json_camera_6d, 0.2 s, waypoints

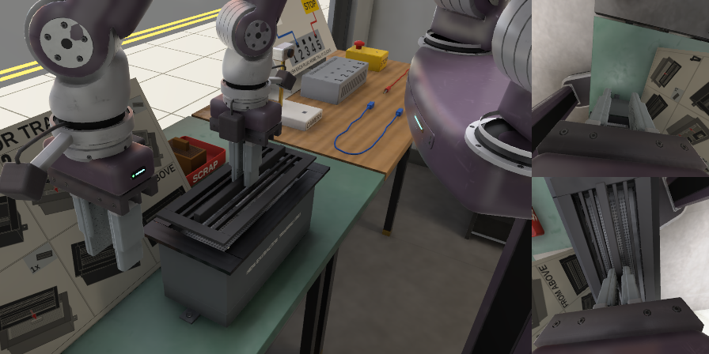R -32 -4 716, -3 85 53, 86 29 -42, 12. L -160 74 484, -4 85 52, -86 -29 41, 34. Base. Camera 549, 4 -85 -52
{"right": {"position": [-0.032, -0.004, 0.716], "rotation": [0.511, -0.446, 0.735, 0.859, 0.294, -0.419], "gripper": 0.012}, "left": {"position": [-0.160, 0.074, 0.484], "rotation": [-0.501, 0.434, -0.749, -0.865, -0.295, 0.407], "gripper": 0.034}, "base": [0.000, 0.000, 0.000]}

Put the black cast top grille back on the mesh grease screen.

{"right": {"position": [-0.033, -0.004, 0.716], "rotation": [0.510, -0.443, 0.737, 0.859, 0.295, -0.417], "gripper": 0.000}, "left": {"position": [-0.159, 0.073, 0.484], "rotation": [-0.501, 0.434, -0.749, -0.864, -0.295, 0.407], "gripper": 0.034}, "base": [0.000, 0.000, 0.000]}
